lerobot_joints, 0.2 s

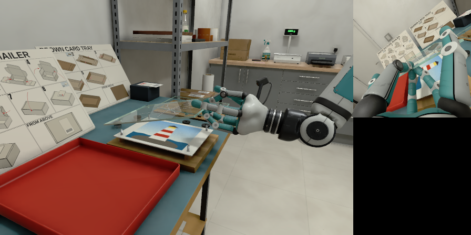R joints -45 13 133 -137 69 -22, 575 287 143, 99 9 8, 8 1 -100, 3, tips 0 -7 145, 90 -29 145, 6 9 144, -6 9 144, -90 -29 144. Torso joints 486. Base. Camera 360 818 315, 47 -81 -34, -86 -51 3
{"j1.pos": -44.8, "j2.pos": 12.8, "j3.pos": 133.4, "j4.pos": -136.8, "j5.pos": 68.9, "j6.pos": -22.3, "grip.pos": 2, "thumb_x.pos": 0.0, "thumb_y.pos": -6.7, "thumb_z.pos": 145.4, "index_x.pos": 89.6, "index_y.pos": -28.7, "index_z.pos": 145.4, "middle_x.pos": 5.8, "middle_y.pos": 9.1, "middle_z.pos": 143.6, "ring_x.pos": -6.2, "ring_y.pos": 9.0, "ring_z.pos": 143.6, "little_x.pos": -89.7, "little_y.pos": -29.3, "little_z.pos": 144.5, "t1.pos": 486.3, "forward.pos": 0.0, "left.pos": 0.0, "turn_left.pos": 0.0}

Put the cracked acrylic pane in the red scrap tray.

{"j1.pos": -44.8, "j2.pos": 10.0, "j3.pos": 133.1, "j4.pos": -135.9, "j5.pos": 66.6, "j6.pos": -24.7, "grip.pos": 12, "thumb_x.pos": 0.0, "thumb_y.pos": 24.3, "thumb_z.pos": 118.3, "index_x.pos": 89.5, "index_y.pos": -28.5, "index_z.pos": 145.5, "middle_x.pos": -4.2, "middle_y.pos": -12.9, "middle_z.pos": 126.6, "ring_x.pos": 3.9, "ring_y.pos": -12.9, "ring_z.pos": 126.7, "little_x.pos": -89.3, "little_y.pos": -29.1, "little_z.pos": 144.6, "t1.pos": 486.4, "forward.pos": 0.2, "left.pos": 0.0, "turn_left.pos": 0.0}
